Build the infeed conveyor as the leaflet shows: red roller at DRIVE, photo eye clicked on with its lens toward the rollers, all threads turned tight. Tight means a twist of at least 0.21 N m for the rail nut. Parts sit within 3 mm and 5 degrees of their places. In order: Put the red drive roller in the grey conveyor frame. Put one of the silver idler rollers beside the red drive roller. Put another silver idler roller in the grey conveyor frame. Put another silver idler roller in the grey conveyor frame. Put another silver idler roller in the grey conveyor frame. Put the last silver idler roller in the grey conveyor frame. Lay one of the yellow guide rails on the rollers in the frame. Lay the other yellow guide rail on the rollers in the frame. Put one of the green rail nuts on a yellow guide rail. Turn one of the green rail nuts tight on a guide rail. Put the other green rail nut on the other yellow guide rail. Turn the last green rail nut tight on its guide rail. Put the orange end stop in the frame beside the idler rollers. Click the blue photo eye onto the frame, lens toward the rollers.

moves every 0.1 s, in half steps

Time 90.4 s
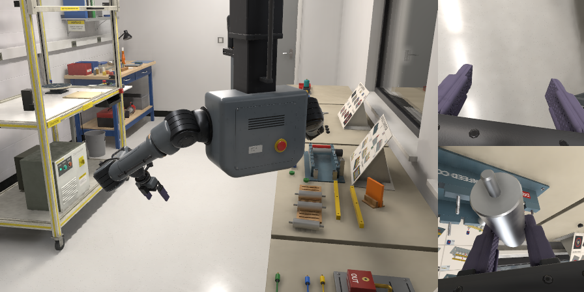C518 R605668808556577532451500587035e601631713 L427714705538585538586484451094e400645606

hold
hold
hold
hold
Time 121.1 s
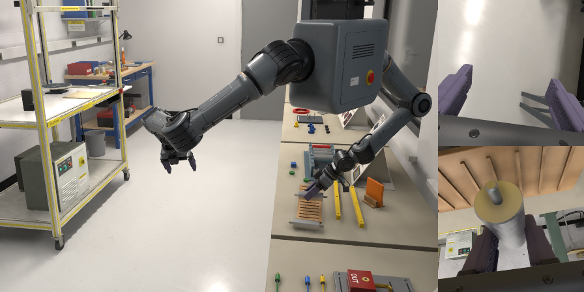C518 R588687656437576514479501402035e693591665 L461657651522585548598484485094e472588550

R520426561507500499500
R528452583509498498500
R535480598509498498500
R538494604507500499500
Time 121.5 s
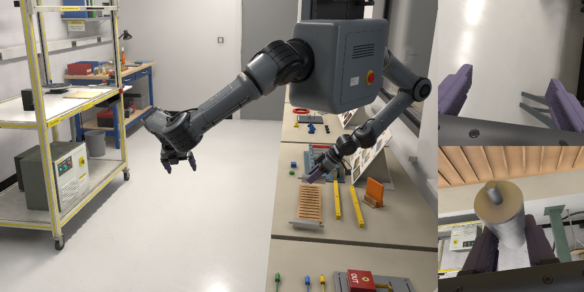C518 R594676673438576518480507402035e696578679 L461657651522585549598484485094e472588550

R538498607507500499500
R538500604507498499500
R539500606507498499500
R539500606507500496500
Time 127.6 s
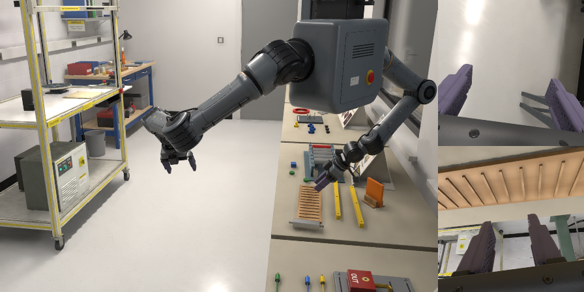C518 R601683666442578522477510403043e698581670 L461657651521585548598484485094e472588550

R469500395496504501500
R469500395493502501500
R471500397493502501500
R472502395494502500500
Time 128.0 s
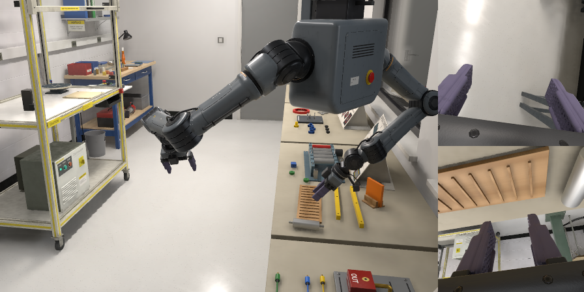C518 R594683640442579519474505403043e696590652 L461657651522585548598484485094e472588550

R469500395494502500500
R472500401496502501500
R477510417496502501500e475522440
R483518436496502501500
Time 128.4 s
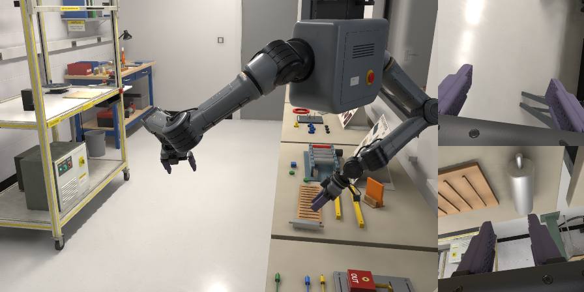C518 R588684620442580517473501404043e692595635 L461657651522585548598484485094e472588550

R488520461496502501500
R493518480
R498512494
hold
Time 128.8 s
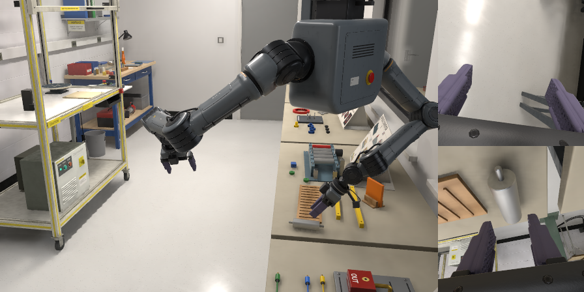C518 R587687616442580517472500404043e689598631 L461657651521585548598484485094e472588550

hold
hold
R501506502502500506500
R503514503503500510500
R498524504503500510500
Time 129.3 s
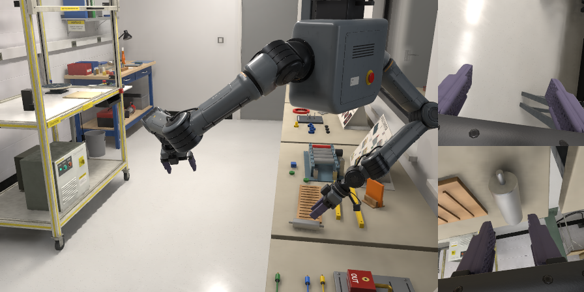C518 R587690616438576518472500404043e689598631 L461657651522585548598484485094e472588550

R490534506502500509500
R480538507
R475538508
R477530507
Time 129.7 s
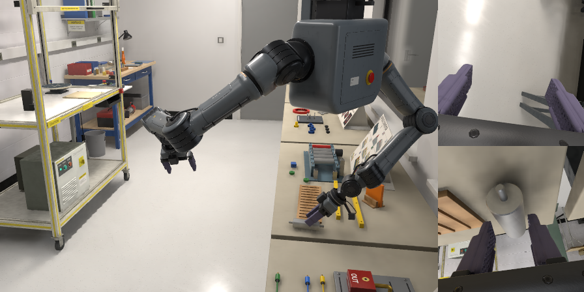C518 R583697618436574519472500404043e684602631 L461657651521585548598484485094e472588550

R481524505
R487520503
R490514503
R496508501
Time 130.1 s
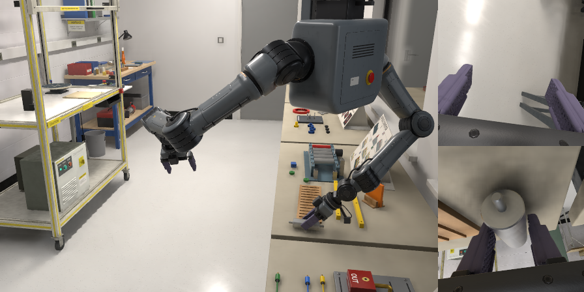C518 R580702619436574518472500404043e680605630 L461657651521585548598484485094e472588550

hold
hold
R500498500500498500460
R500500500500498500460
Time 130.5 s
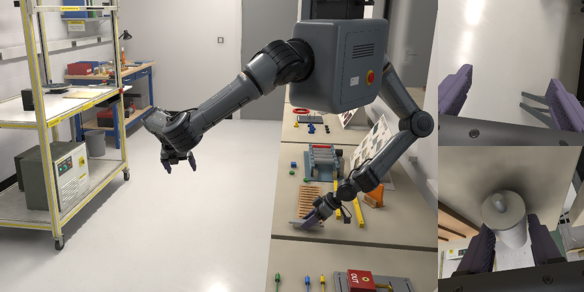C518 R580702618436574518473500404043e680605631 L461657651521585548598484485094e472588550

R500500500500500500460
hold
R500500500500500500461
hold
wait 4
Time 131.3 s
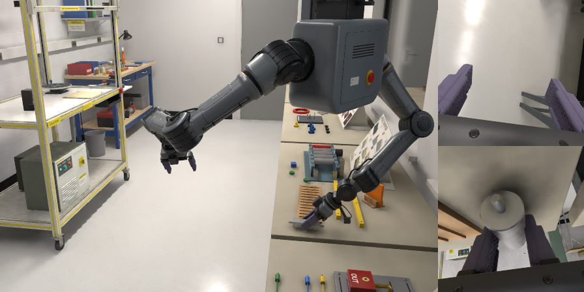C518 R580702618436575518473500404035e680605631 L461657651522585548598484485094e472588550

R500478500
R500452503
R504436507502500499500
R507426518503500500500
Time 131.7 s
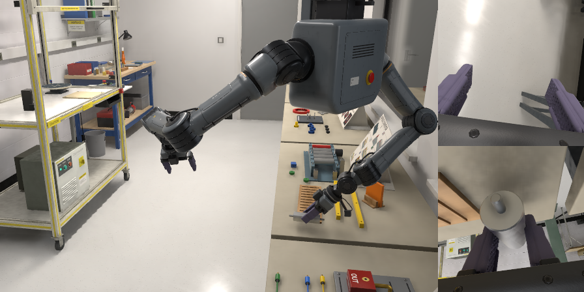C518 R580693619436575518473500404035e684602631 L461657651522585548598484485094e472588550

R513418534506500500500
R521420556507498499500
R529442578507498499500
R533470595506498500500e532468585
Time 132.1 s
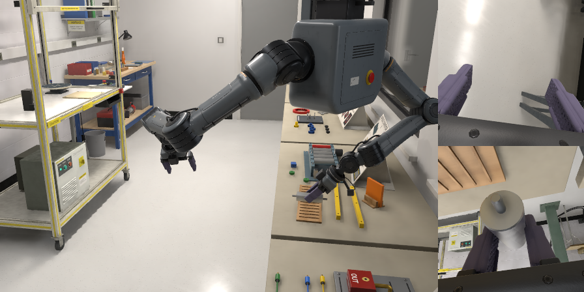C518 R585677631437575521474505404035e693594640 L461657651522585548598484485094e472588550

R534488602506498500500e526468596
R536496605507498499500
R538498604507498499500
R539500606506498498500
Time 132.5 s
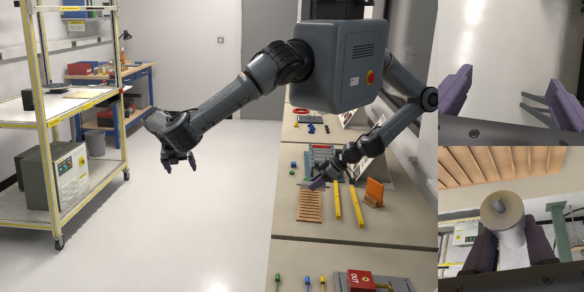C518 R592676653436574523476509403035e698586661 L461657651521585548598484485094e472588550

R538500607506498498500
R538500604507498499500
R538500604507498499500
R539498606506498498500
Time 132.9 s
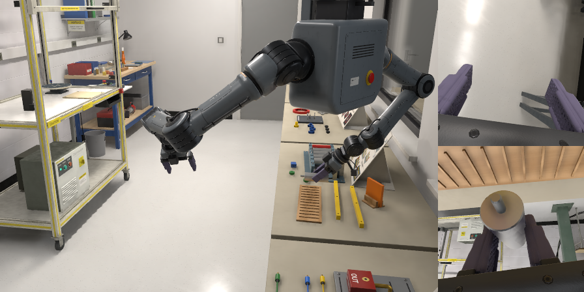C518 R601676677437573525478514404035e698575679 L461657651522585548598484485094e472588550

R538498604506498498500
R538500604507498499500
R538500604506498500500
R538498604506498498500
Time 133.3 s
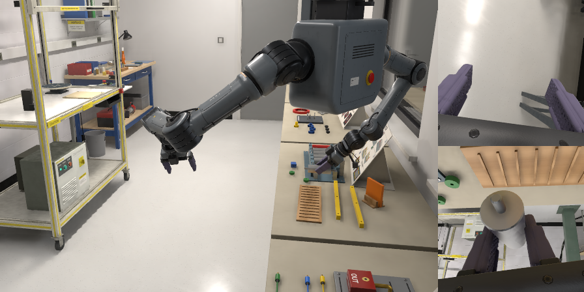C518 R609676700437573527479518404035e695563692 L461657651522585548598484485094e472588550

R539498606506498498500
R538498604507498499500
R538498604507498499500
R538498604506498498500
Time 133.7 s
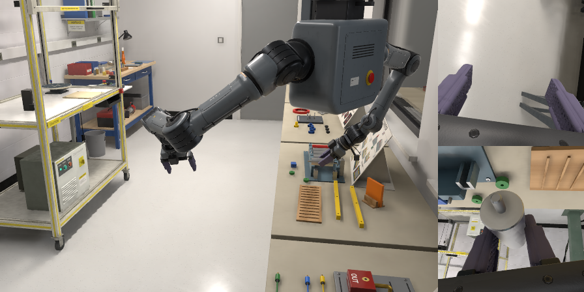C518 R616675720437572529481522404035e691556700 L461657651522585548598484485094e472588550

R538498604506498498500
R538498604507498499500
R538500601507498499500
R535506591506500498500
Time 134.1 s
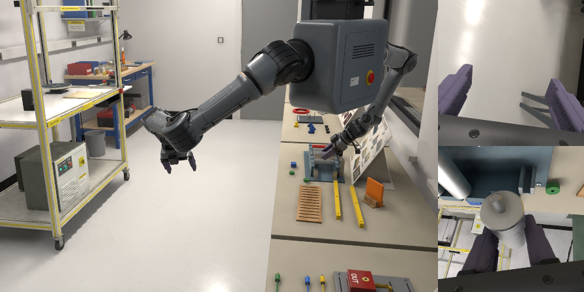C518 R625675746437571532483528405035e690556701 L461657651521585548598484485094e472588550

R523522564
R513540534502500499500
R506540510
R501528502
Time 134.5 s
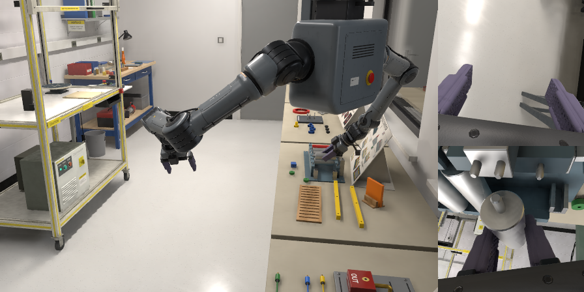C518 R629682755438571533484529406035e690566697 L461657651521585548598484485094e472588550

R500512503502500499500
R500504500
hold
hold
R500500500
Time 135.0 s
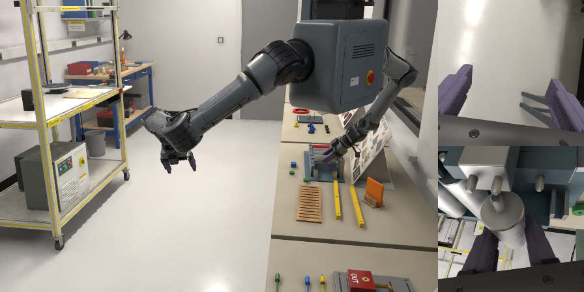C518 R629684755438571533484530406035e690568696 L461657651521585548598484485094e472588550

R500504500498498501500
R500512500
R498516501
R500520500
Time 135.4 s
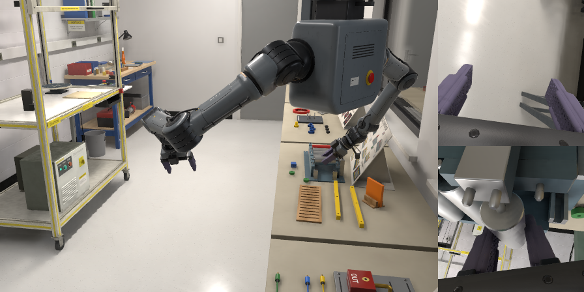C518 R629686755437571532485529405035e689571696 L461657651521585548598484485094e472588550

R500520500
R500520500
R500518500
R500520500
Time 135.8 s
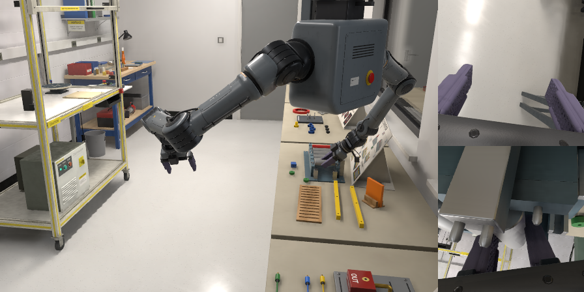C518 R629690755437571532485529406035e687576694 L461657651521585548598484485094e472588550

R501518502
R500510500
hold
R500502500
hold
R500500500
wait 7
R500500500500500500510
R500500500500500500508
hold
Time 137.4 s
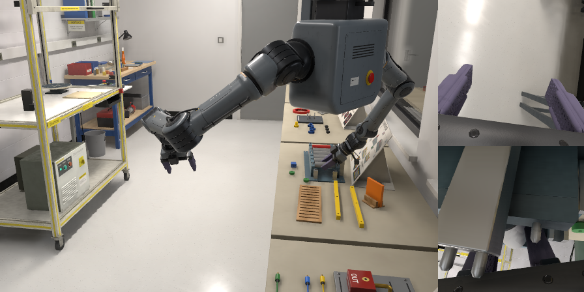C518 R628693755437571532485529406035e686579693 L461657651522585548598484485094e472588550

hold
hold
hold
hold
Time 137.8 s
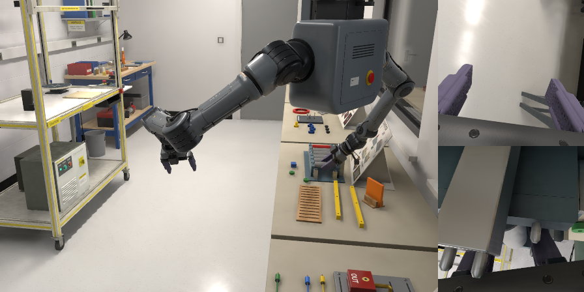C518 R628693755437571532485529406043e686579693 L461657651521585548598484485094e472588550

R502488499
R506468498
R509446498
R509428498
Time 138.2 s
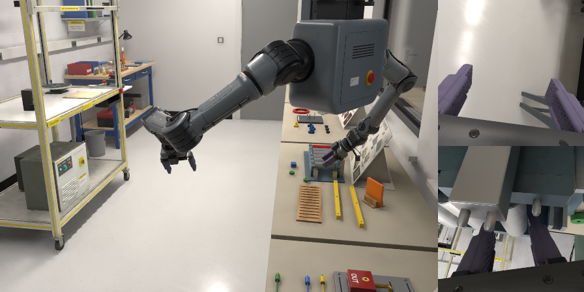C518 R630686755437571532484529406043e689571695 L461657651522585548598484485094e472588550

R504424499500500500500
R500426500
R497442500
R497462500
